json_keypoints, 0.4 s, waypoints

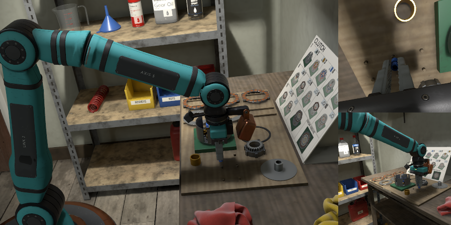R 672 -156 64, -1 0 -100, 24 97 0, 13. Camera 402 -1146 793, 12 87 -48, 97 -20 -13
{"arm": {"points": [673.0, -156.0, 184.4, 668.5, -171.8, 64.4, 676.2, -139.8, 64.4]}}

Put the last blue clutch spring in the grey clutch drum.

{"arm": {"points": [669.2, -31.4, 253.3, 665.0, -46.1, 133.3, 672.2, -16.7, 133.2]}}
